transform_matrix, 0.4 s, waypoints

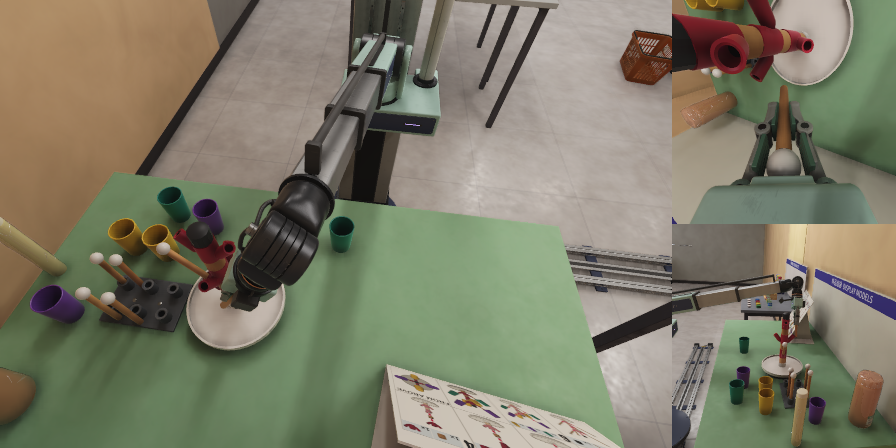R 909 -211 268, -4 -48 -88, -2 88 -48, 13. Base. Camera 1118 -15 815, -57 -6 -82, -13 99 2
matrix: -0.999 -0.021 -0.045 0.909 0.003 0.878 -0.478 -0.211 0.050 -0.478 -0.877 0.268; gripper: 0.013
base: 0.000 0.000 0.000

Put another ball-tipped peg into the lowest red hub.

matrix: -0.994 -0.059 -0.093 0.853 0.014 0.773 -0.634 -0.162 0.109 -0.632 -0.767 0.222; gripper: 0.000
